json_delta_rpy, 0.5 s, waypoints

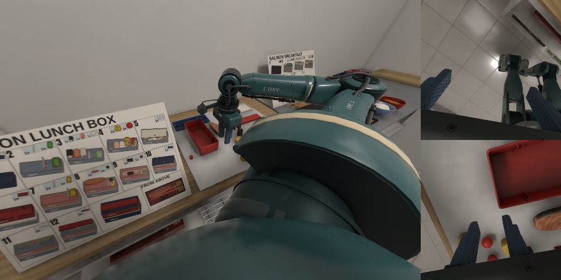R 281 -424 94, 1 0 -100, 90 -44 1, 33. L 273 331 223, 0 0 -100, 0 -100 0, 110. Base. Head -53 42. Camera 80 -67 445, 45 -59 -67, -80 -60 0

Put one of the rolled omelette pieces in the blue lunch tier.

{"right": {"position": {"x": -86.2, "y": -21.6, "z": -29.7}, "rotation": {"roll": 0.0, "pitch": 0.1, "yaw": 0.4}, "grip": 0.31}, "left": {"position": {"x": -0.1, "y": -0.1, "z": 0.1}}}
